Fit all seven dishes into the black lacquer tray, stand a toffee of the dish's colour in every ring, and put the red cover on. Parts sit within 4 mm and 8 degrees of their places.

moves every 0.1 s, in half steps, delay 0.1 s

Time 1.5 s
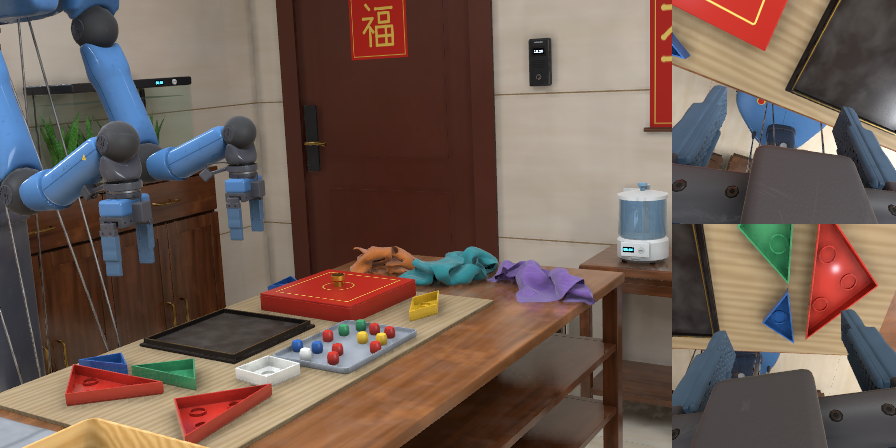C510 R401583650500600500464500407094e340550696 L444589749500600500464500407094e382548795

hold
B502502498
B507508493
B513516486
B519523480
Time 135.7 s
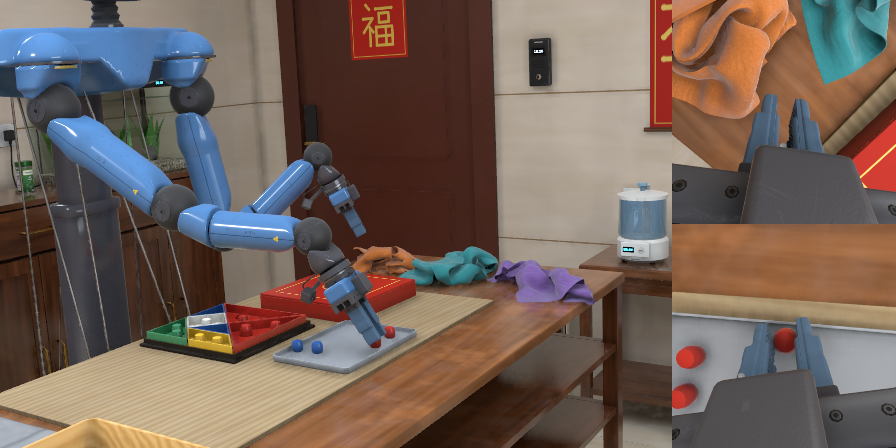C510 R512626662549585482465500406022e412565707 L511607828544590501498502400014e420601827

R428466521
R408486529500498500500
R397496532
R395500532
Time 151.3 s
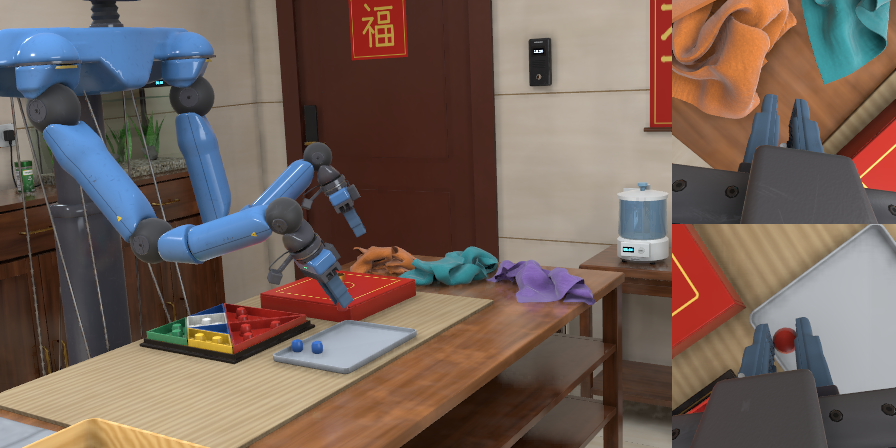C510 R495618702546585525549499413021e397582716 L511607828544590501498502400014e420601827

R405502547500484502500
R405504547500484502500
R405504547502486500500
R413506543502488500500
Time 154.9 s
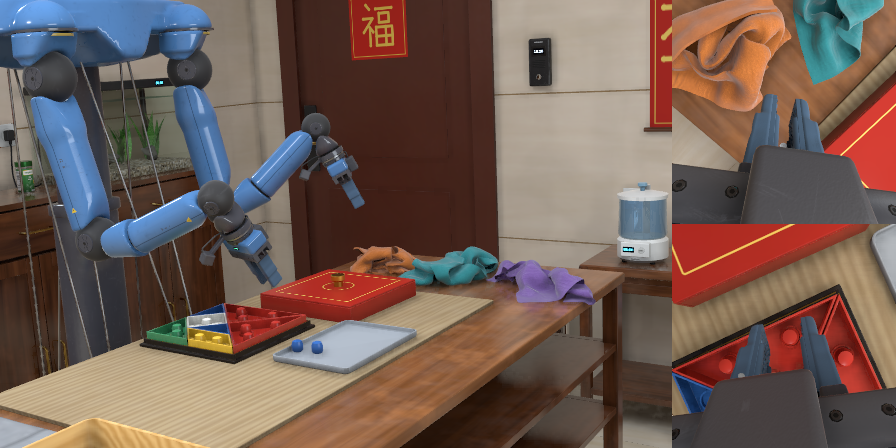C510 R459608720540585534564500423029e364582730 L511587828544590501498502400014e421583827

L498496500
hold
hold
hold
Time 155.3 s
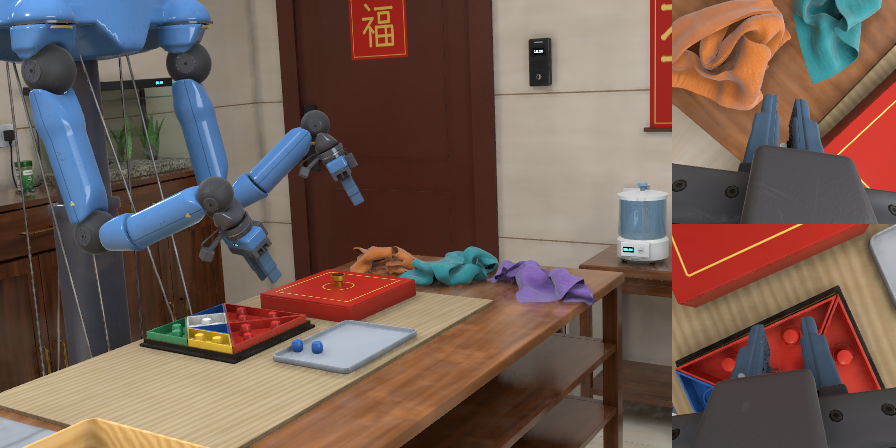C510 R459607720540585534564500423029e364578730 L510586828544590501498502400014e420580827

R502502492498498504504
R504506480494496508500
R509512464488492514500
R513518446482488522500
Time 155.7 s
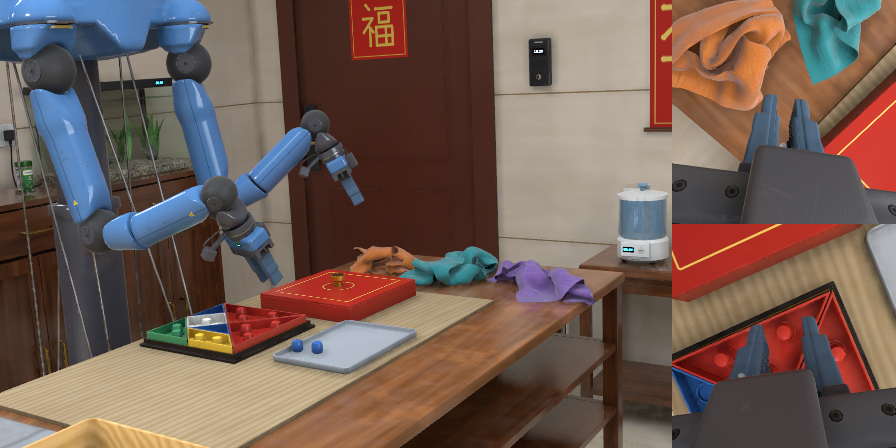C510 R459608717536588532566500425034e366578729 L510586828544590501498502400014e420580827

R519524426476484528500
R523528412470480532500
R525528406464478531500
R526528402462478529500
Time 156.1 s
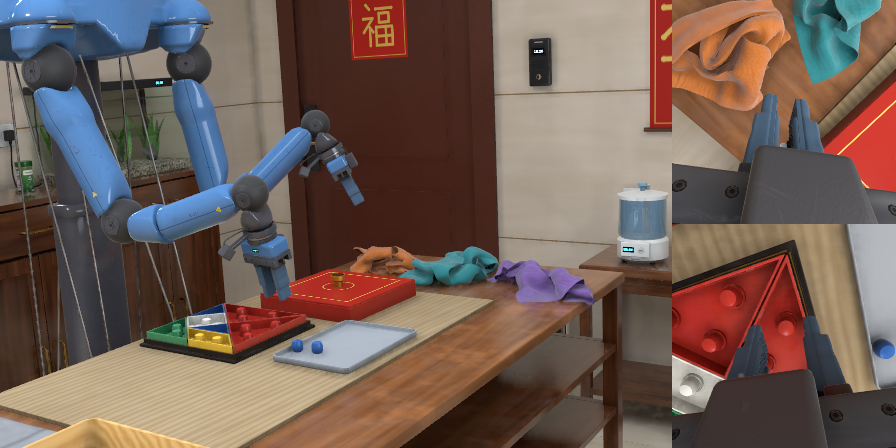C510 R464614700513598517575501434033e381572722 L511586828544590501498502400014e420580827

R526528402460478527500
R525524406460480525500
R523520418464482521500
R519516434470484516500
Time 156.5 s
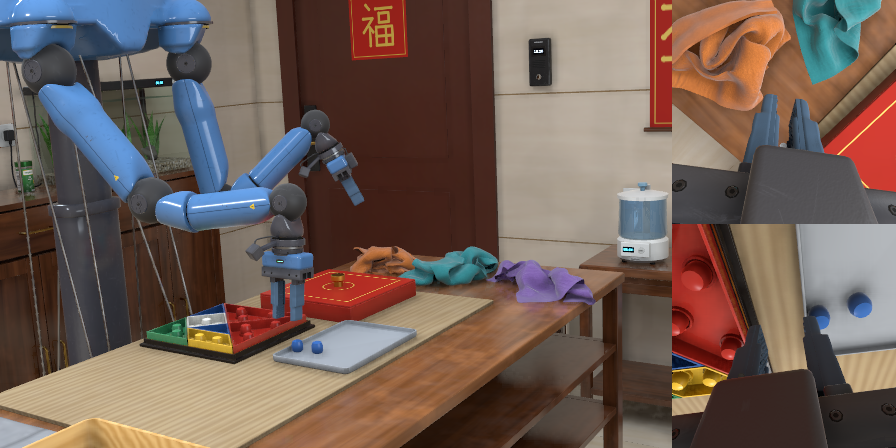C510 R469620679491599489585501447033e398561716 L510586828544590501498502400014e420580827

R515510454478488508500
R508504472486494504500
R502502488
hold
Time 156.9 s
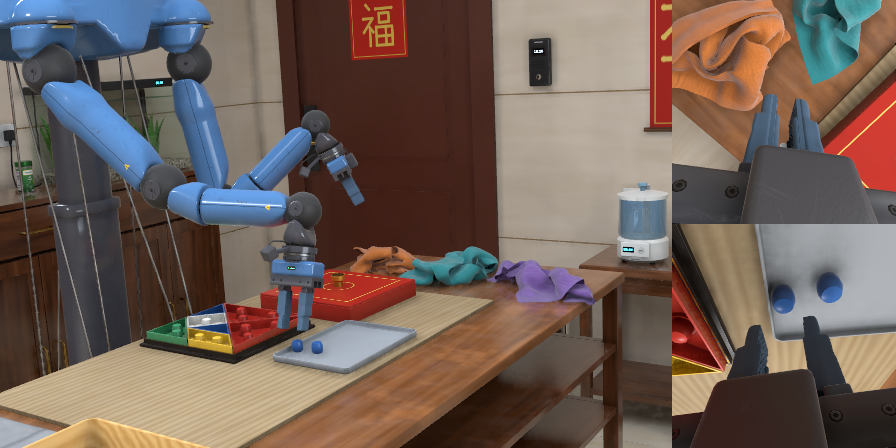C510 R472622670486596475588500453033e406553714 L511586828544590501498502400014e420580827

R500500500
hold
hold
R500506502
R500516502
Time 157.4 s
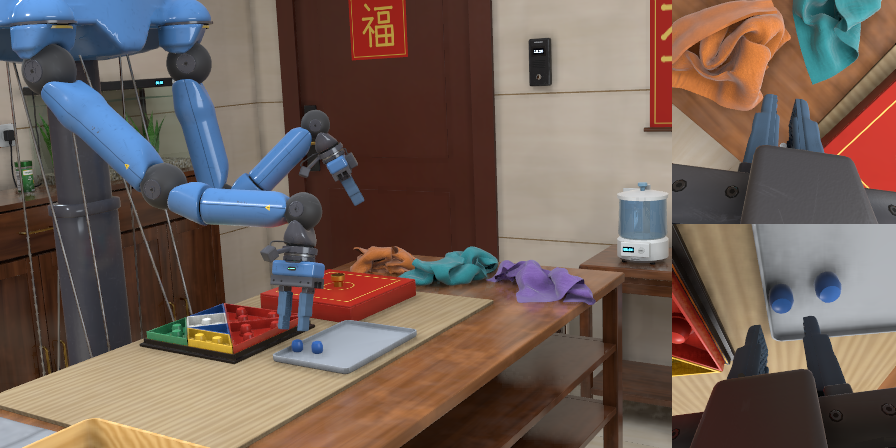C510 R472623670486596474588500453033e406553714 L511586828544590501498502400014e420580827

R502524500
R502528500
R500524500
R500518500
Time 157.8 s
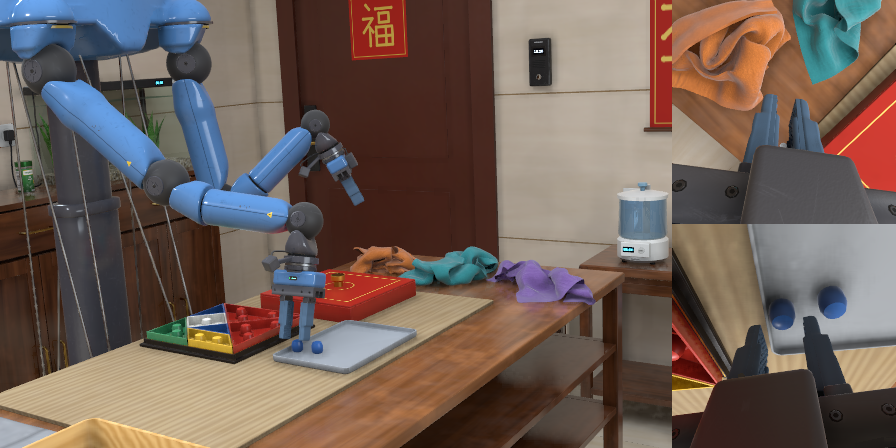C510 R472628670486596474588500453033e408551713 L511586828544590501498502400014e420580827

R500510500
hold
hold
R500498500500500500466
hold
